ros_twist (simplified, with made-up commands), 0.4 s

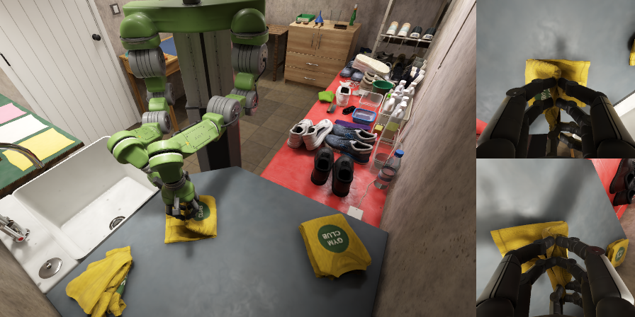R 469 -51 987, -9 47 -88, -10 88 47, 0, tips 19 -8 144, 18 7 144, -18 5 143, -18 -5 142. L 568 -25 991, -1 0 -100, 14 -99 0, 0, tips 19 9 144, 18 -7 144, -18 -8 144, -18 7 144. Base. Camera 980 177 1621, -72 -4 -69, -1 100 -5

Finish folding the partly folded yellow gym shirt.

right_twist: {linear: {x: 0.011, y: -0.102, z: -0.077}, angular: {x: -0.01, y: 0.01, z: -0.02}}
right_gripper: {position: 0.000}
right_thumb: {thumb_x: 0.000, thumb_y: 0.000, thumb_z: 0.000}
right_index: {index_x: 0.000, index_y: 0.000, index_z: 0.000}
right_middle: {middle_x: 0.000, middle_y: 0.000, middle_z: 0.000}
right_ring: {ring_x: 0.000, ring_y: 0.000, ring_z: 0.000}
left_twist: {linear: {x: 0.015, y: -0.096, z: -0.083}, angular: {x: 0.01, y: -0.01, z: 0.10}}
left_gripper: {position: 0.000}
left_thumb: {thumb_x: 0.000, thumb_y: 0.000, thumb_z: 0.000}
left_index: {index_x: 0.000, index_y: 0.000, index_z: 0.000}
left_middle: {middle_x: 0.000, middle_y: 0.000, middle_z: 0.000}
left_ring: {ring_x: 0.000, ring_y: 0.000, ring_z: 0.000}
cmd_vel: {linear: {x: 0.000, y: 0.000}, angular: {z: 0.000}}
